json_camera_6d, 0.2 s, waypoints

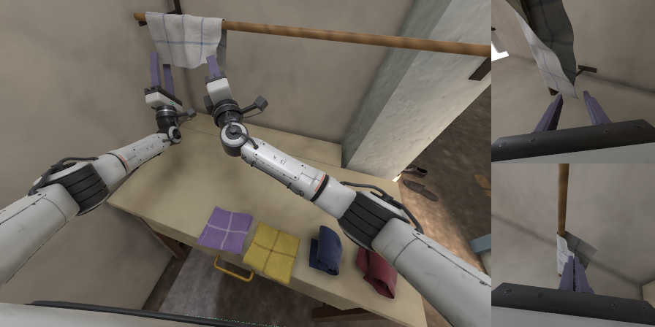R -93 -282 512, -27 -89 38, 14 35 93, 2. L -287 -343 623, -15 -99 9, 23 5 97, 52. Base. Head 6 49. Camera 1356, 0 -66 -75
{"right": {"position": [-0.093, -0.282, 0.512], "rotation": [0.954, -0.300, -0.025, 0.135, 0.354, 0.926], "gripper": 0.002}, "left": {"position": [-0.287, -0.343, 0.623], "rotation": [0.961, -0.164, -0.222, 0.232, 0.049, 0.971], "gripper": 0.052}, "base": [0.000, 0.000, 0.000], "head": [0.099, 0.850]}

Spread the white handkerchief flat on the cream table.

{"right": {"position": [-0.093, -0.282, 0.513], "rotation": [0.954, -0.299, -0.024, 0.135, 0.355, 0.925], "gripper": 0.000}, "left": {"position": [-0.287, -0.343, 0.623], "rotation": [0.961, -0.164, -0.221, 0.232, 0.050, 0.971], "gripper": 0.012}, "base": [0.000, 0.000, 0.000], "head": [0.099, 0.849]}
